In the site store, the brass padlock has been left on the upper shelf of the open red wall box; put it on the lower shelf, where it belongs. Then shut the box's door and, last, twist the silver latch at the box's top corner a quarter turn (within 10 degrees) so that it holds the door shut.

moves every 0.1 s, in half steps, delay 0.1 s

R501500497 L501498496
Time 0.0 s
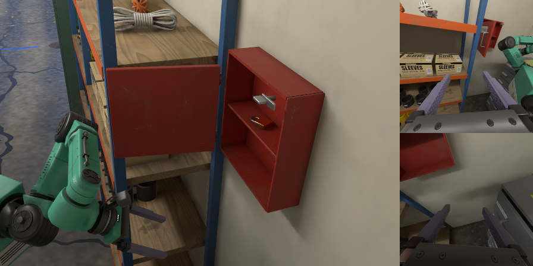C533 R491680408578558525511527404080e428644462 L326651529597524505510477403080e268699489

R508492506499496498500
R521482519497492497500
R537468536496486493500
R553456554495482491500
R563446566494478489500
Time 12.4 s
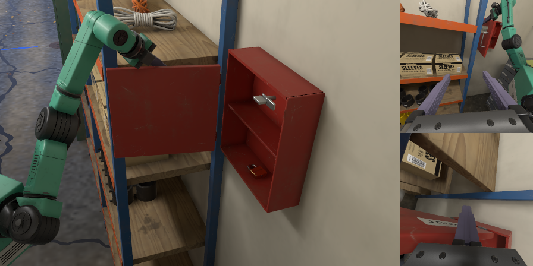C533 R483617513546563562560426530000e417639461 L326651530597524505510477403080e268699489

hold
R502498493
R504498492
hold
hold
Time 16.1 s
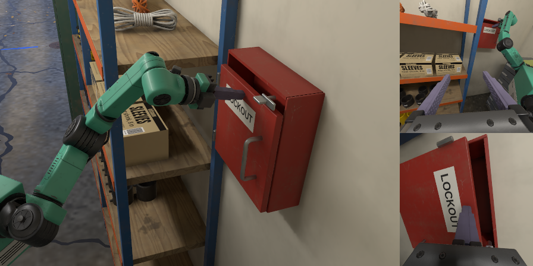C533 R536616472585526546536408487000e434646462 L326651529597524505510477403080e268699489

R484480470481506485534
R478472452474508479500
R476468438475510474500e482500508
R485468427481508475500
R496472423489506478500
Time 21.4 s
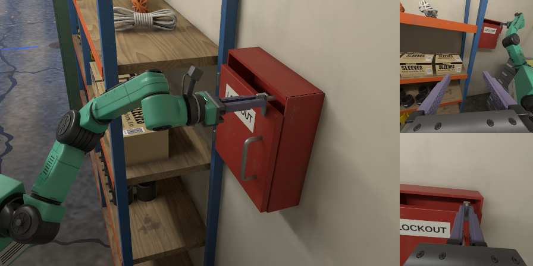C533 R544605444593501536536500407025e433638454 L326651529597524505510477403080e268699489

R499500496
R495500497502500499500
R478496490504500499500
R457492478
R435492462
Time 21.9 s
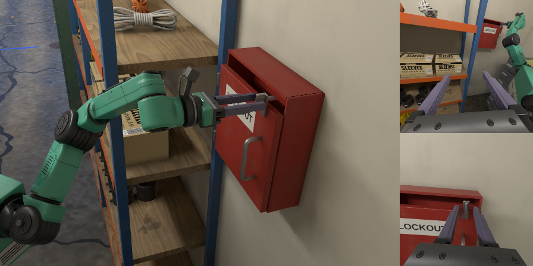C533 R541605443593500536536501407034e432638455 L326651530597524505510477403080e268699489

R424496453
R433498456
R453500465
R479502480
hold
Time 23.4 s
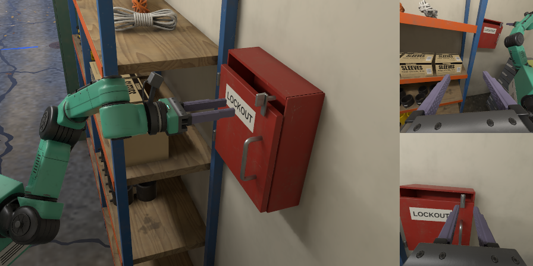C533 R525605433593500536536501407034e422635456 L326651529597524505510477403080e268699489

hold
hold
hold
hold
hold
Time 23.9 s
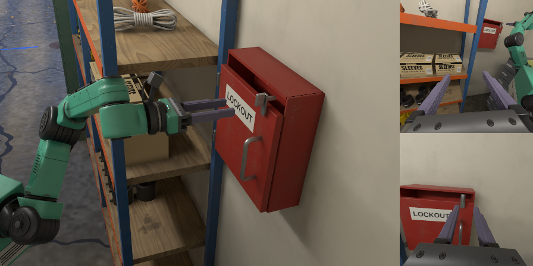C533 R525604433593500536536501407034e422635456 L326651529597524505510477403080e268699489

hold
hold
hold
hold
hold
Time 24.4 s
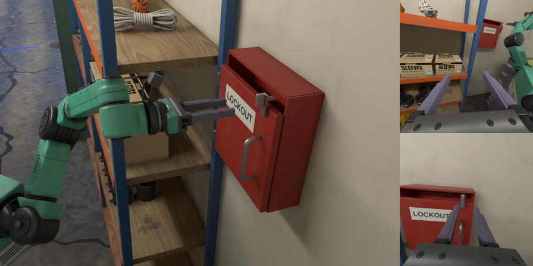C533 R525604433593500536536501407034e422635456 L326651529597524505510477403080e268699489

done
